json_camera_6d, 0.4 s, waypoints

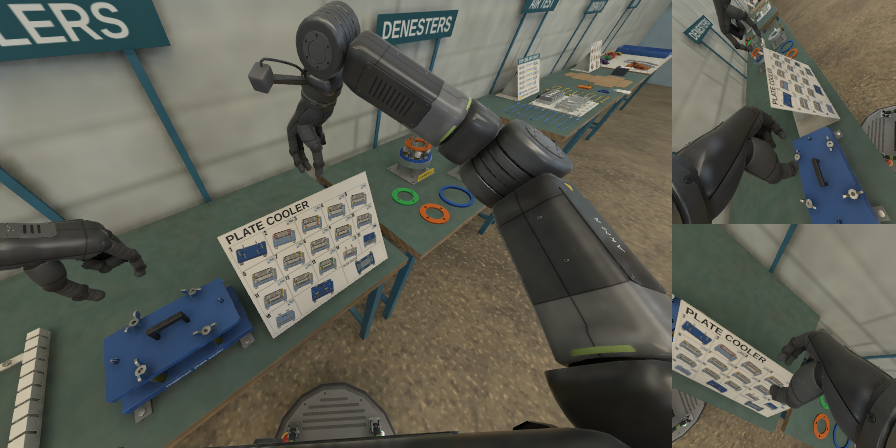R -53 -119 478, 16 82 56, -60 -37 71, 40, tips 15 19 124, 23 74 126, 7 75 125, -10 40 66, -21 39 60. L -343 90 351, 1 69 72, -70 52 -49, 25, tips 15 -19 125, 15 -74 125, 7 -43 74, -10 -40 66, -22 -39 59. Base. Head -3 46. Camera 627, 0 -69 -72
{"right": {"position": [-0.053, -0.119, 0.478], "rotation": [-0.787, 0.444, -0.428, -0.597, -0.373, 0.711], "gripper": 0.040, "thumb": [0.015, 0.019, 0.124], "index": [0.023, 0.074, 0.126], "middle": [0.007, 0.075, 0.125], "ring": [-0.010, 0.040, 0.066], "little": [-0.021, 0.039, 0.060]}, "left": {"position": [-0.343, 0.090, 0.351], "rotation": [0.713, 0.504, -0.487, -0.701, 0.518, -0.490], "gripper": 0.025, "thumb": [0.015, -0.019, 0.125], "index": [0.015, -0.074, 0.125], "middle": [0.007, -0.043, 0.074], "ring": [-0.010, -0.040, 0.066], "little": [-0.022, -0.039, 0.059]}, "base": [0.000, 0.000, 0.000], "head": [-0.047, 0.804]}

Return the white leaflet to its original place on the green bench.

{"right": {"position": [-0.088, -0.089, 0.543], "rotation": [-0.798, 0.436, -0.417, -0.582, -0.371, 0.724], "gripper": 0.040, "thumb": [0.015, 0.019, 0.124], "index": [0.023, 0.075, 0.125], "middle": [0.007, 0.075, 0.125], "ring": [-0.010, 0.041, 0.065], "little": [-0.021, 0.039, 0.060]}, "left": {"position": [-0.343, 0.088, 0.350], "rotation": [0.722, 0.496, -0.482, -0.692, 0.524, -0.497], "gripper": 0.025, "thumb": [0.016, -0.018, 0.124], "index": [0.015, -0.075, 0.125], "middle": [0.007, -0.043, 0.072], "ring": [-0.010, -0.040, 0.066], "little": [-0.021, -0.039, 0.059]}, "base": [-0.001, 0.000, 0.001], "head": [-0.048, 0.803]}
